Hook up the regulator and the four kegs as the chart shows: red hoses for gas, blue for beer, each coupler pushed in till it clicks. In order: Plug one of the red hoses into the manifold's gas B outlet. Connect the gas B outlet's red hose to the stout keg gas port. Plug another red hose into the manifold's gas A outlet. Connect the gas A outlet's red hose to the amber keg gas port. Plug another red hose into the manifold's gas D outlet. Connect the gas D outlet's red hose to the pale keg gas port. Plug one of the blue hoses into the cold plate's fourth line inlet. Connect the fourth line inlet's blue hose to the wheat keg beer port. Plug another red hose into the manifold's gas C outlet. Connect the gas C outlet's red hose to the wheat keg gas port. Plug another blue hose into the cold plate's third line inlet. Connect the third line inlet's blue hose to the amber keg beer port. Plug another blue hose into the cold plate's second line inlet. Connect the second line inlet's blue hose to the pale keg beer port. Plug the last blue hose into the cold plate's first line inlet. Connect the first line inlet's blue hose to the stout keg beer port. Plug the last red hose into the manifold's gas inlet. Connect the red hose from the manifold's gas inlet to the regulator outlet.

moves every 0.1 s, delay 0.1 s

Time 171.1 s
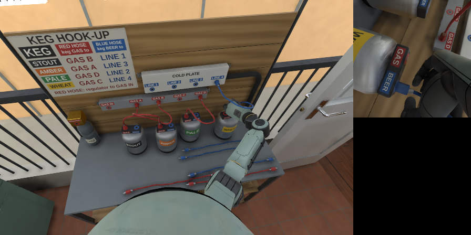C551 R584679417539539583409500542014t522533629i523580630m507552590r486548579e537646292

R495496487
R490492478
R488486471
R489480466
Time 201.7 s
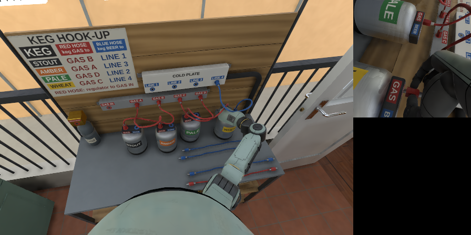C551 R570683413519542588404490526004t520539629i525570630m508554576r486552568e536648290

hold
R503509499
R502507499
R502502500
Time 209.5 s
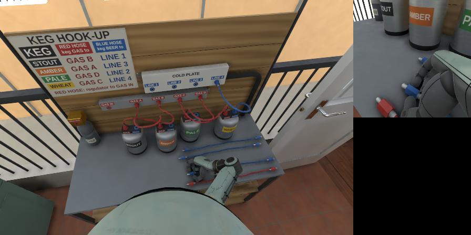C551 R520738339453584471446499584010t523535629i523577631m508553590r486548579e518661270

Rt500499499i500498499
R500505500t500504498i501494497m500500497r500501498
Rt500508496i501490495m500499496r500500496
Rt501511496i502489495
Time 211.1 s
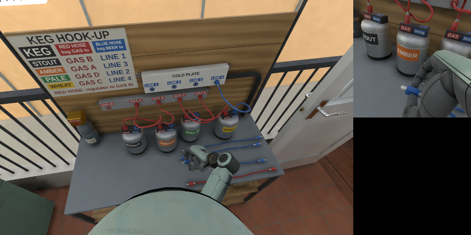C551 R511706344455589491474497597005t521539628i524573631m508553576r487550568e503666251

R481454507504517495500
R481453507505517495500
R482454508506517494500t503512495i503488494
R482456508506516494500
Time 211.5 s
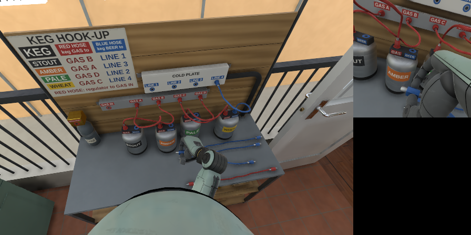C551 R503686348462592508500492600005t521539628i524572630m508554575r486551567e497667241

R482457507505516494500
R483459507505515493500
R484462507505514493500
R485464507505514493500
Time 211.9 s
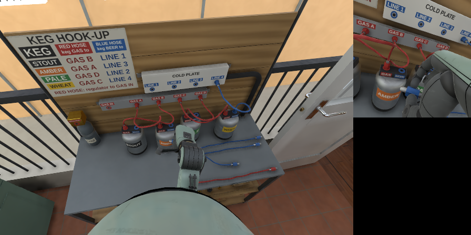C551 R496667352476594523522482596005t522539628i526571630m508554575r486551567e497666237

R486465507505513493500
R486466508505513492500
R486466508505513492500
R485465508504513492500
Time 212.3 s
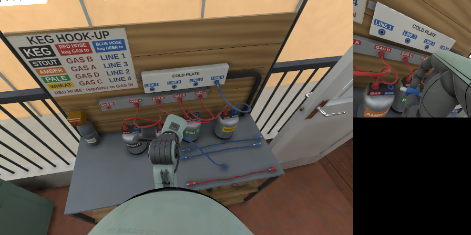C551 R490651355493594534539471587005t522539628i526571630m508554575r486551567e498667245

R485463508504514491500
R485463509505515491500
R487465510505515492500
R491471512505515495500
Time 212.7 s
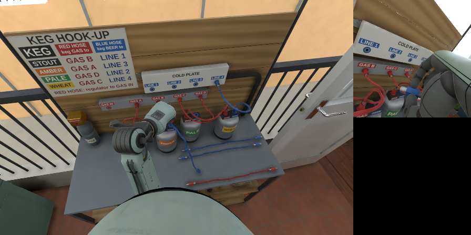C551 R485635359513590541553459574005t522539628i526571630m508554575r486551567e490665262

R507493513504511504500
R525517514503506512500
R536527516503505516500
R539528518503506517500
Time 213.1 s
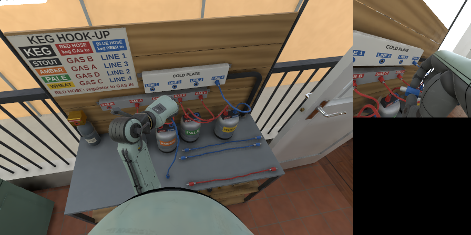C551 R490635365511589544568461563005t522539628i526571630m508554575r486551567e487663269

R537523521502510514500
R535517523500514511500
R533511525499516508500
R533508526498517506500t503513495i500489495
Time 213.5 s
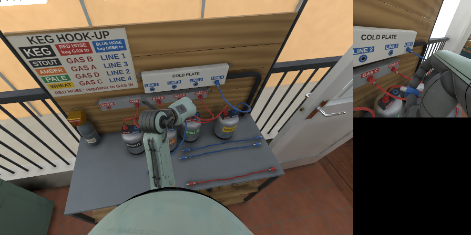C551 R506643375500589545584476549005t522539628i526571630m508554575r486551567e493663270

R534506525497517506500
R534506526497517506500
R531506530497516507500
R528505534497514508500
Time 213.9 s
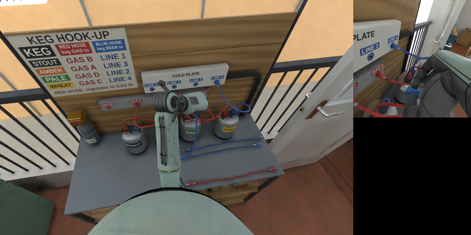C551 R520647387502591541596486526004t522539629i524572631m508554575r486551567e495658285

R521504537497510508500
R514503538498506507500
R506501534499503505500
R501501527
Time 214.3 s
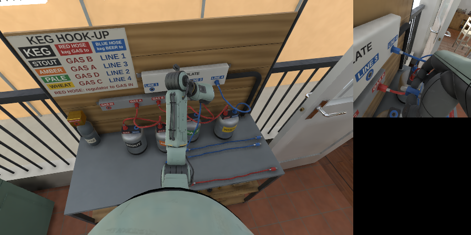C551 R527648403497593537599499513004t522539629i524572631m508554575r486551567e498648302

R499500515
R499500505
Rt503511495i502490495
Rt502507497i501494497r500501500
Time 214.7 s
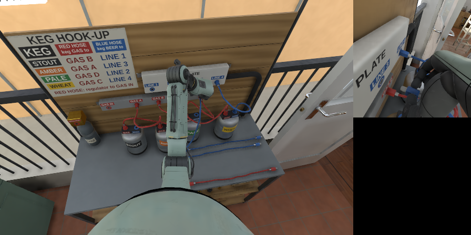C551 R527648409496593537599499512004t522539629i524572631m508554575r486551567e499644308

Rt502505498i501495498
hold
hold
hold
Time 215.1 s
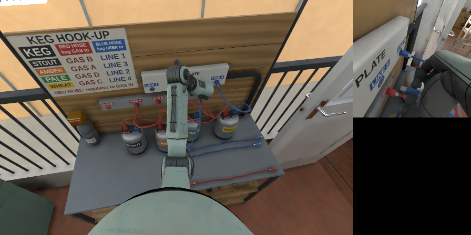C551 R527648409496593537599499513005t523539629i524572631m508554575r486552567e499644308

hold
hold
hold
hold
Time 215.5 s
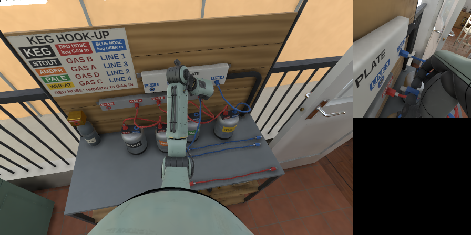C551 R527648409496593537599499513005t523539629i524572631m508554575r486552567e499644308

hold
hold
R499500506503496501500
R498499512507492502500
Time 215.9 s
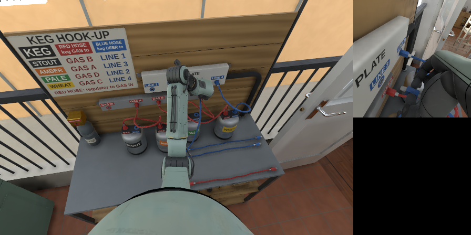C551 R527648409495593538599500514005t523539629i524572631m508554575r486552567e499644308

R498499514509490502500t500506497i501494497
R498499515509490502500t500507496i501492496
R497499515506493501500t501509496i502491496
R497499513504497500500t501510496i502490495
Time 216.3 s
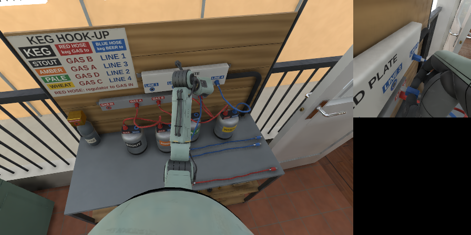C551 R526648416487587547596500528005t523539628i524572631m508554575r486552567e501646305

R498499509t501509497i501491496
R499500506t501505498i500495497
R499500505500502500500
R499500504500503500500
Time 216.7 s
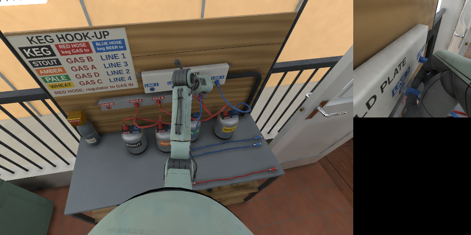C551 R525648420486586549596499528005t523539628i524572631m508554575r486552567e501645306

R498500503t501506497i501494497
Rt501507497i501493497
Rt502509497i502492497
Ri502490496
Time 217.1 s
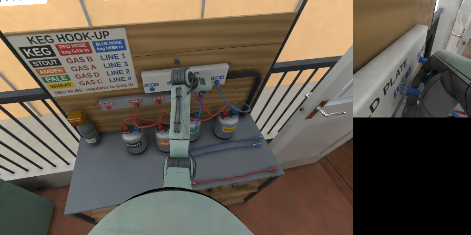C551 R525647421487586549597499526005t522539628i524572630m508554575r486552567e501645307

R499500502500500500500t502513495i502487494m500500501r500499500
R498500504501501500500t503519490i503481489
R497501506501502500500t503521489
R497501507501502500500i504480489
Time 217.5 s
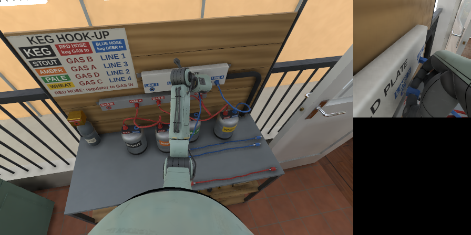C551 R525647421488586550597499525004t522539628i526572631m508554576r486551567e500644307

R495499508500502500500t504521489
R494500510500502500500m500500499
R495501510500502500500
R495501509500501500500
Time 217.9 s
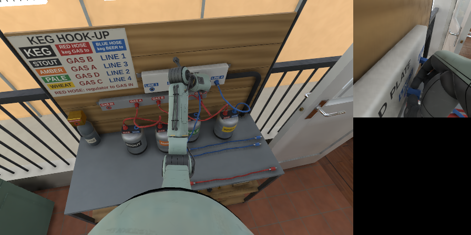C551 R524647424490585551598499521004t520540629i524571630m508554576r486551567e499643310

R495501506
R496500503500499500500
R497500500500498500500
R498500498500498500500
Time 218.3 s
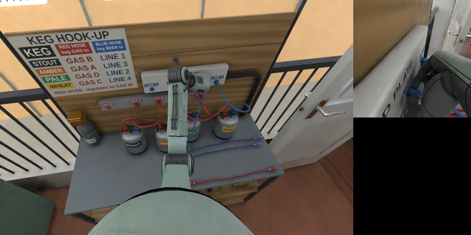C551 R524647424490585551598499521004t520540629i524571630m508554575r486551567e499643310

R499500497499498500500
R499500497
R499500497
hold
